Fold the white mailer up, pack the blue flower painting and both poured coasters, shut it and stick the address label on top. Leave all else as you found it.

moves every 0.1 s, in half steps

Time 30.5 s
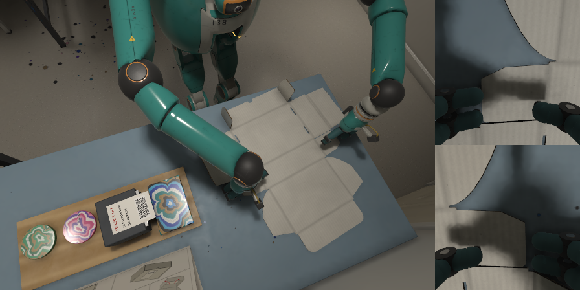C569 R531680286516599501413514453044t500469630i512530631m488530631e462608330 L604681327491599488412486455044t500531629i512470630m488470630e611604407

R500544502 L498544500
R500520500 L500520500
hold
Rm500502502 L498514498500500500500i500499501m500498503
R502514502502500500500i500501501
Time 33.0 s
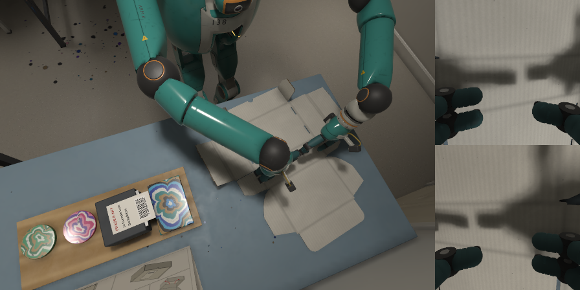C569 R556671299537592513420539454044t500469630i512530631m488530631e471609332 L579672313468592476418461459044t500531629i512470631m488470631e604605400

R516544508510500482500 L484544492490500516500
R506532504508498484500 L492532496492502514500
R502526504506498486500 L498526500494502514500
R498516502 L500514500
R500506500
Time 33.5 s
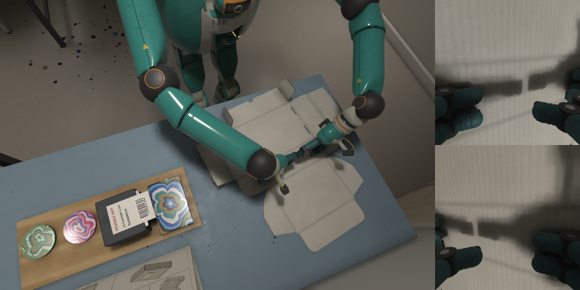C569 R558677300547586518425550456044t500469630i512530631m488530631e470616334 L577678312459586471422450462044t500531629i512470631m488470631e603613402

L500502500
hold
hold
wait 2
R498498500500500502500 L500498502500500498500
R494478498494502512500 L504478504506498488500
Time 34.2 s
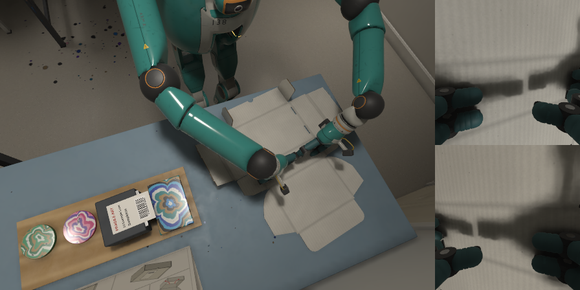C569 R558677300546587518425549456044t500469630i512530631m488530631e470616334 L577678312459587471422451462044t500531629i512470631m488470631e603613402

R490454494487502524500 L510454504513498476500
R484446492483502532500 L516444508517498470500
R474458489483502534500 L522448517517496468500
R462480485483502532500e510458494 L529448531515496472500
R456500483485502532500e506470496 L533448545513498476500
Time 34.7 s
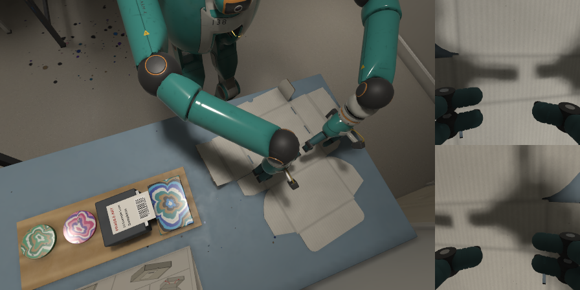C569 R551667297522597504415521453044t500469630i512530631m488530631e473604332 L582665316483597482414477455044t500531629i512470631m488470631e604598400

R454512485485502528500e504484498 L518464560505498478500e547450535
R456520485487502526500 L498484570495498480500
R468512487490502518500 L482492576486498482500
R484510496 L470504585484498482500
L464506593482498482500
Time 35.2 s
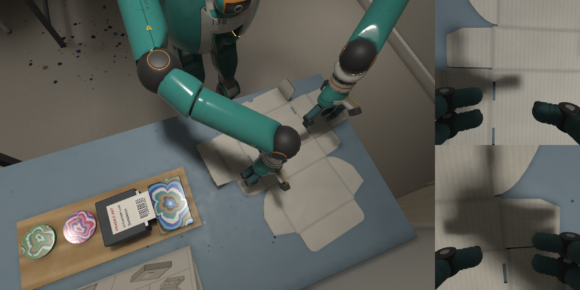C569 R542670294504600494412500453044t500469630i512530631m488530631e473602331 L582660335503597476412491454044t500531629i512470631m488470631e618588412

L460504595480498481500
L458508595481498479500
L460510595481498477500
L464516587482498482500
L468528571486498488500
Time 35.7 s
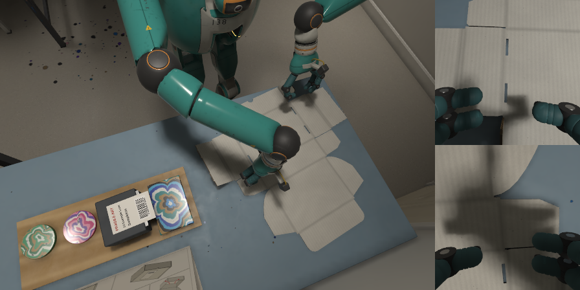C569 R542670294504600494412500453044t500469630i512530631m488530631e473602331 L572661360521589458411499453044t500531629i512470631m488470631e623588419

L475542553
L481550536498500498500
L487544522
L494524512
hold
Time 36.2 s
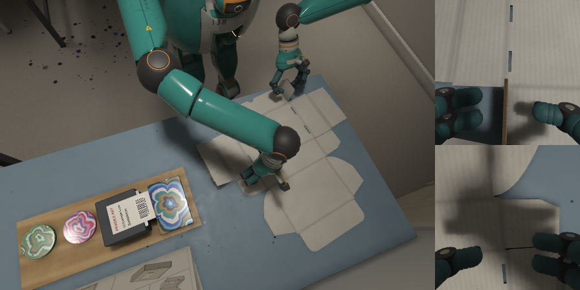C569 R542670294504600494412500453044t500469630i512530631m488530631e473602331 L568671369523586455412500453044t500531629i512470631m488470631e622597418

hold
R500502500500500502500
hold
hold
R496492498 L508468484e502466498
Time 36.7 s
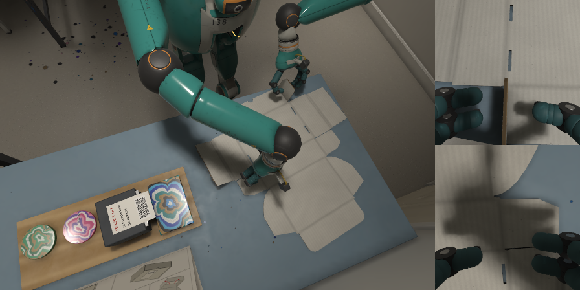C569 R542670294503600494412500453044t500469630i512530631m488530631e474602332 L568671369523586456412500453044t500531629i512470631m488470631e622597418

R490486496 L517438468502500500500
R488482494 L519442464510500508500
R488484494 L517464468518502516500
R490484494 L515478470523502523500
R490484492500500498500 L513486472525502527500
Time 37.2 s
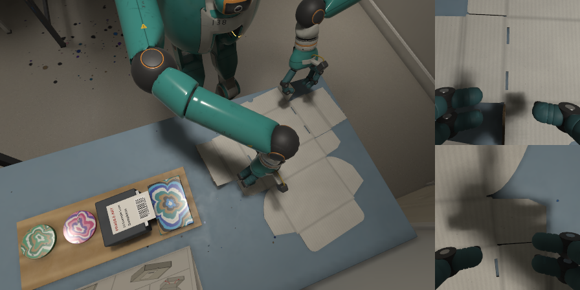C569 R539667292503600494412500453044t500469630i512530631m488530631e471600330 L572660362516592463411497454044t500531629i512470631m488470631e624585421

R488484492 L515490470525504527500
R488484494 L517494470525504527500
R486486492502500498500 L527496463521502523500
R484490490504500494500 L539498453516502516500
R482492488504500492500 L556502441510502510500
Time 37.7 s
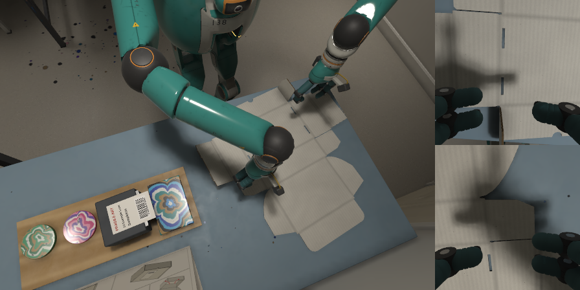C569 R535662290506600495412503453044t500469630i512530631m488530631e466598329 L578658351493599486412487454044t500531629i512470631m488470631e623586421

R482492486504500492500 L570506432
R484492488504498492500 L578506428
R484492488504498492500 L580506426
R484492490506500492500 L580508426498500498500
R484494488504500492500 L574508432
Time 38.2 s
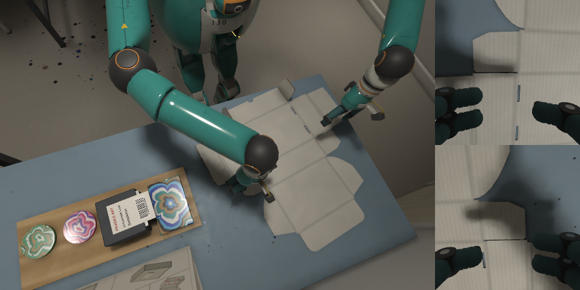C569 R531660287513599499413511453044t500469630i512530631m488530631e460598328 L598660332490599488412486454044t500531629i512470631m488470631e617591412

R490496492 L547504457
L516500484
R500500502502500500500
L502500502
R500500500500500500500
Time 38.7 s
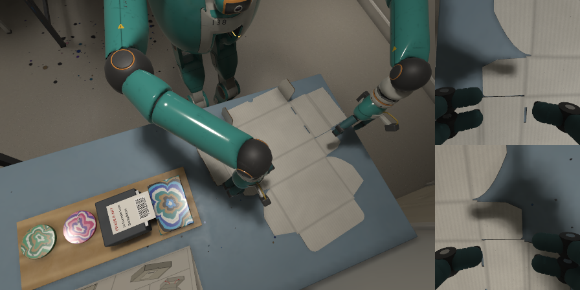C569 R530659286516599501413514453044t500469630i512530631m488530631e459598328 L604661327491599487412486454044t500531629i512470631m488470631e614592408

hold
L500500500
R500506500 L500506500
R502540500 L504540502
R504578502 L508578506
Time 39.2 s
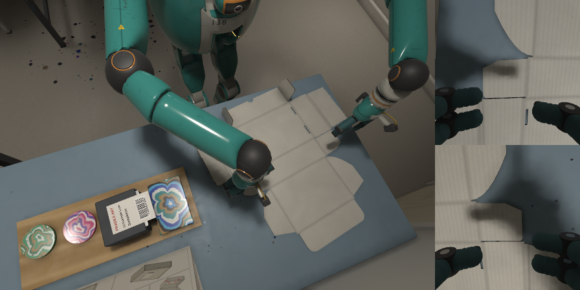C569 R530662286516599500413514453044t500469630i512530631m488530631e459600328 L605664327491599487412486454044t500531629i512470631m488470631e614594408

R506596502e520544509 L510596508
R506590500e524538511 L508588506
R504568500e520532511 L504568504
R502544502e512524506 L502544502
R500518500 L500518500
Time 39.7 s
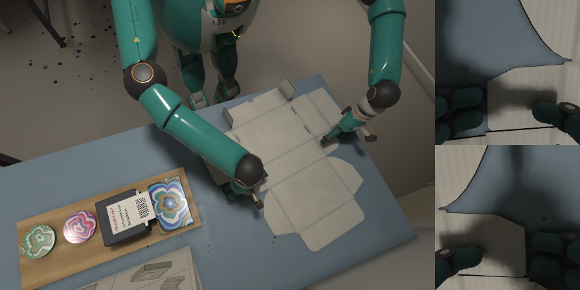C569 R531682286515599500413514453044t500469630i512529630m488529629e464609331 L606684328491599487412486454044t500531629i512470631m488471630e612605408

L500510500
hold
R502512502m500502503
Lm500498503
R508508506i500502502m500503504 L492506496m500497503
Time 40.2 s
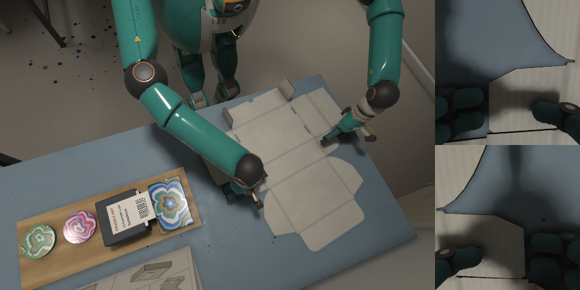C569 R531682286515599500413513453043t500469630i512529629m488528628e465610331 L607684329492599487412487454043t500531629i512471630m488472629e611605407

R514506508 L486504494
R518504510m500503504 L482504492m500497504
R516502508m500502504 L484502492
R514494506m500502504 L488492494
R512482506i500500501 L490482496
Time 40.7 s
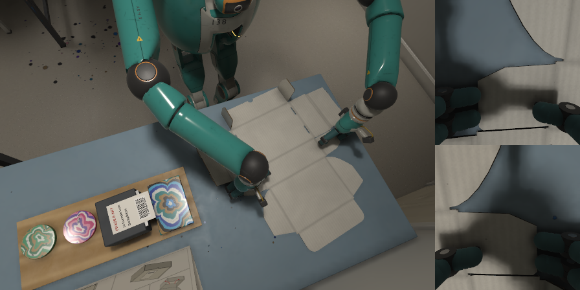C569 R533681287514599500413513453046t500469630i512532631m488533631e466609331 L604683327492599488412487454046t500531629i512468631m488468631e610605406

R512470506i500499500m500499502 L490468494m500501502
R514456506i500497499m500497501 L486454492i500504499
R524446513502500494500i500495498m500495499 L474446487496500504500m500504500
R534444519504500492500i500498499m500493498 L466446485496500508500i500502499m500506498
R549448527506498490500m500490497 L451448475496502512500m500509497
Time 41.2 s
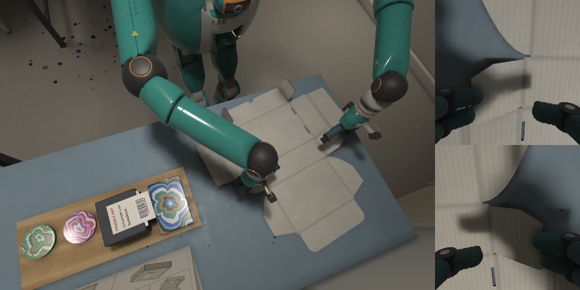C569 R538669289518598501413516453049t500469630i512530631m488539634e465604330 L599670325489598486413483454048t500531629i512471631m488462634e612599406

R563460534508498486500m500487496 L437460468494502514500m500512497
R575482540510498482500m500484496 L425480462492502518500m500514496
R579506542513498478500m500485498e526516507 L421506460489502524500i500499500m500514498
R563540532513500476500m500491501e516534506 L439540468489502524500
R542560519513500476500i500505503m500498503 L461558479489500522500i500496503m500501503
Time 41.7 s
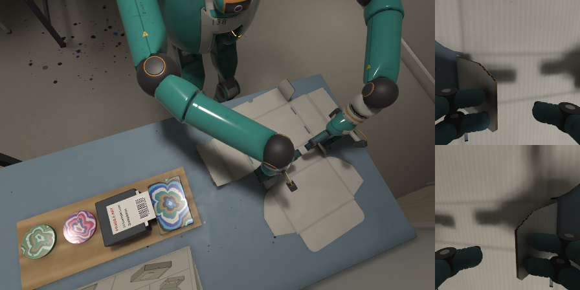C569 R555669299533594511418534454040t500469630i512529631m488522629e472606332 L583671316472594479416466458040t500531629i512471630m488477628e606601402

R528546513511498478500i500502500m500501502 L474548483487500520500m500498503
R516534510509498480500m500503502 L482534490488502518500i500499500m500497502
R506532506508500484500m500505502 L490532498492502516500m500496502
R502528502506500488500m500506502 L496528500494500514500m500495502
R502514500504500492500m500506501 L500516500496500508500m500495501
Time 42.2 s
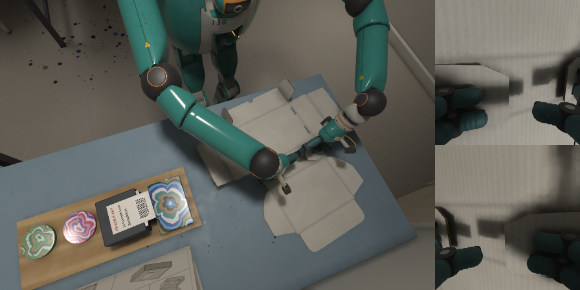C569 R558676300546587518425549456042t500469630i512530630m488526631e472615334 L579678314459587471422451462042t500531629i512470630m488474631e605611403

Rm500505501 Lm500495501
R498504500m500505500 Lm500495500
Rm500505500 Lm500496500
Lm500496500
Rm500505501 Lm500496501
hold
R498500500498500502500 L502500500500500498500
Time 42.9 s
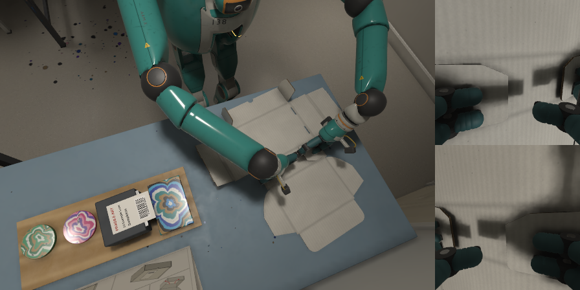C569 R558676300547587518425550457044t500469630i512530630m488529630e471615334 L579678314459587471422450462044t500531629i512470630m488471630e605612404

R494480498494500512500 L506480502506500488500m500496501
R490456494487502524500m500504501 L510456504513498476500
R484444490483502532500 L516442508515498470500
R474456489483502534500m500499500 L520448517517496470500m500501500
R464480487485502532500m500497500 L529448531517496472500m500503499e510436498
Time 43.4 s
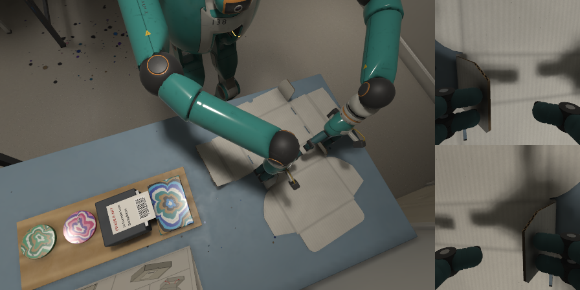C569 R553666298525597505415525453046t500469630i512530630m488533631e474605332 L583667317480596482414474456046t500531629i512470630m488468631e605600401

R456500483485502530500 L531448543513498476500
R452516483485502530500e504482498 L516464560503498478500
R456518485485502528500 L494480572493498480500m500501500
R468516491490502518500 L478494583487498480500
L464502589483498480500
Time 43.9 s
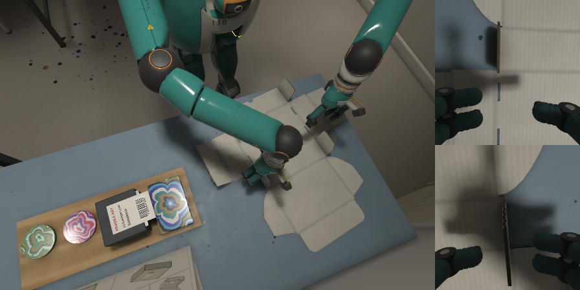C569 R542670294504600494412500453045t500469630i512530630m488530631e474601331 L585660336502597477412491454044t500531629i512470630m488470630e617586411

R496502498500500502500 L454504593481498479500
L454506593481498479500
L456508593481498479500
L456510593481498479500
L460520579484498484500
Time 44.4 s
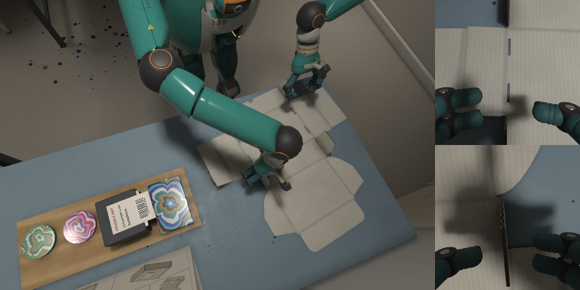C569 R542670294503600494412500453045t500469630i512530630m488530631e474601331 L573661360520589459411499454044t500531629i512470630m488470630e623584419

L468532561488498490500
L477544543
L483552532
L489540520
hold
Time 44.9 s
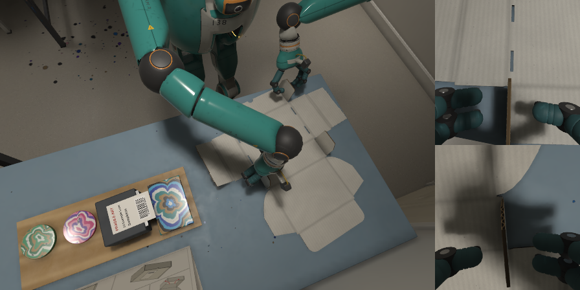C569 R542670294503600494412500453045t500469630i512530630m488530631e474601331 L568671369523587456412500453044t500531629i512470630m488470630e621594417

hold
L500502500
Rt500503500i500499500m500498499 Lt500497500i500501500m500501500
Rt500506500i500495500m500494499 Lt500494500i500505500m500505500
hold
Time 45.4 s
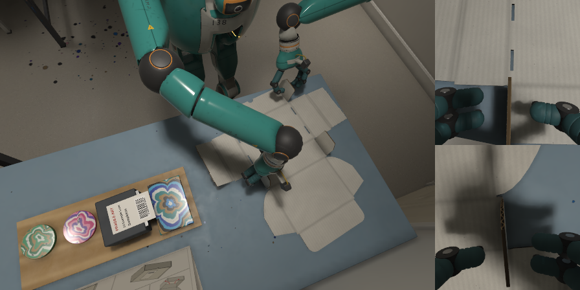C569 R542670294503600494412500453038t500472630i512528630m488527630e474601331 L568671369523587456412500453039t500528629i512472630m488472630e621594417

Rt500504500i500495500m500495500 Li500505500m500505500
Rt500503500i500495500m500495500 Lt500498500i500505500m500505500
Ri500495500m500495500 Lt500498500i500505500m500505500
Rt500502500i500495500m500495500 Li500505500m500505500
Rt500503499i500495500m500495500 Lt500497500i500505500m500505500
